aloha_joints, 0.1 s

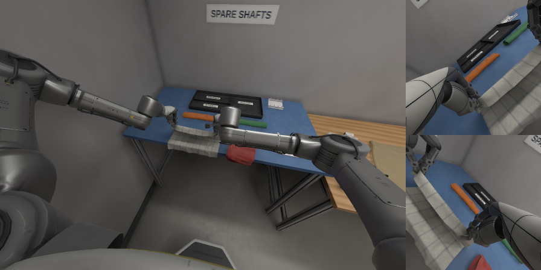R joints 66 29 -77 101 30 -72 75, 668 51 110, 7 0 -100, 95 31 7, 0, tips 20 58 129, 27 61 136, 5 57 135, -11 53 132. L joints 87 71 -121 109 22 -29 98, 679 305 111, 7 0 -100, -98 18 -7, 0, tips 17 -43 134, 26 -54 136, 5 -51 135, -11 -51 132. Torso joints 835. Base. Head 12 46. Camera 136 19 634, 68 14 -72, 21 -98 0
[1.524, 1.234, -2.115, 1.896, 0.376, -0.503, 1.703, 0.00, 0.017, -0.043, 0.134, 0.026, -0.054, 0.136, 0.005, -0.051, 0.135, -0.011, -0.051, 0.132, 1.155, 0.498, -1.337, 1.766, 0.520, -1.261, 1.307, 0.00, 0.020, 0.058, 0.129, 0.027, 0.061, 0.136, 0.005, 0.057, 0.135, -0.011, 0.053, 0.132, 0.835, 0.000, 0.000, 0.000, 0.209, 0.802]

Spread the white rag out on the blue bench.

[1.490, 1.251, -2.104, 1.928, 0.349, -0.518, 1.714, 0.00, 0.022, -0.080, 0.114, 0.018, -0.029, 0.123, 0.006, -0.039, 0.129, -0.011, -0.052, 0.132, 1.129, 0.497, -1.343, 1.801, 0.508, -1.282, 1.327, 0.00, 0.022, 0.081, 0.114, 0.020, 0.037, 0.124, 0.006, 0.047, 0.129, -0.011, 0.053, 0.132, 0.835, 0.000, 0.000, 0.000, 0.209, 0.801]
